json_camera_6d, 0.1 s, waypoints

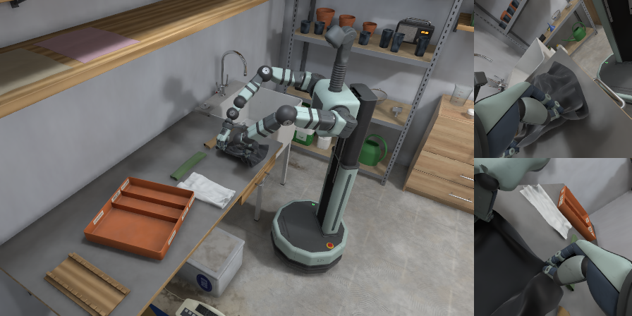R -75 -54 1868, -3 79 61, -58 49 -65, 0, tips 15 36 102, 18 45 106, 4 39 105, -10 38 102. L 56 -8 1817, -2 78 63, -34 59 -74, 0, tips 8 -37 103, 17 -38 104, 1 -45 106, -10 -37 101. Base. Camera 2039, 3 -78 -62
{"right": {"position": [-0.075, -0.054, 1.868], "rotation": [0.812, 0.376, -0.446, -0.583, 0.486, -0.651], "gripper": 0.000, "thumb": [0.015, 0.036, 0.102], "index": [0.018, 0.045, 0.106], "middle": [0.004, 0.039, 0.105], "ring": [-0.010, 0.038, 0.102]}, "left": {"position": [0.056, -0.008, 1.817], "rotation": [0.941, 0.223, -0.255, -0.338, 0.586, -0.737], "gripper": 0.000, "thumb": [0.008, -0.037, 0.103], "index": [0.017, -0.038, 0.104], "middle": [0.001, -0.045, 0.106], "ring": [-0.010, -0.037, 0.101]}, "base": [0.000, 0.000, 0.000]}

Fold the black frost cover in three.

{"right": {"position": [-0.081, -0.039, 1.865], "rotation": [0.813, 0.385, -0.437, -0.581, 0.485, -0.653], "gripper": 0.000, "thumb": [0.018, 0.066, 0.084], "index": [0.015, 0.019, 0.093], "middle": [0.005, 0.031, 0.099], "ring": [-0.010, 0.038, 0.102]}, "left": {"position": [0.049, 0.007, 1.815], "rotation": [0.942, 0.220, -0.252, -0.334, 0.580, -0.743], "gripper": 0.000, "thumb": [0.018, -0.070, 0.082], "index": [0.015, -0.020, 0.093], "middle": [0.004, -0.033, 0.099], "ring": [-0.009, -0.035, 0.100]}, "base": [0.000, 0.000, 0.001]}
